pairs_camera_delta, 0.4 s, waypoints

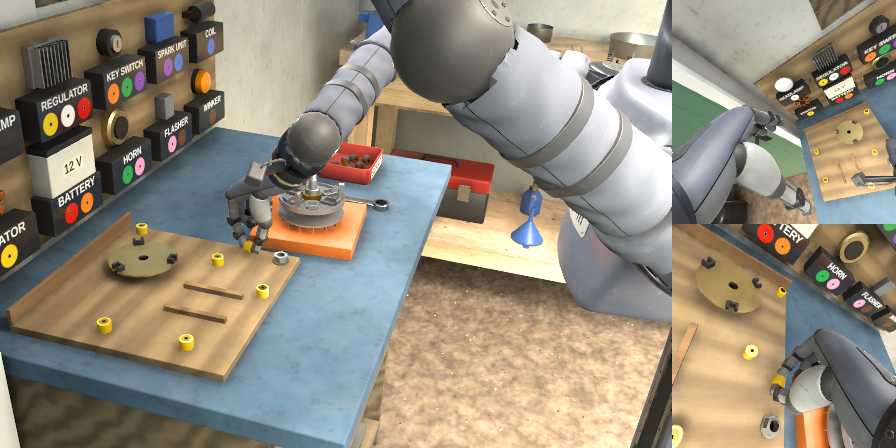R -135 28 1084, -6 88 46, -82 -31 49, 3, tips 15 33 124, 16 59 125, 6 43 74, -10 40 66, -21 39 59. L -126 -260 754, -6 88 46, 100 9 -4, 96, tips 15 12 123, 21 -106 124, 4 -106 125, -13 -107 122, -28 -104 102. Base. Camera 570, 6 -88 -46

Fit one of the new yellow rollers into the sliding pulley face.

R: position x=+36 y=-68 z=+4 rotation rx=+6.1 ry=+5.5 rz=+3.3 grip=-3 thumb thumb_x=+1 thumb_y=+12 thumb_z=-4 index index_x=+2 index_y=-11 index_z=-4 middle middle_x=+0 middle_y=+0 middle_z=-5 ring ring_x=+0 ring_y=+0 ring_z=-5 little little_x=+1 little_y=+0 little_z=-4 | L: position x=+0 y=+0 z=+0 | base forward=+0 left=+0 turn_left=+0.0
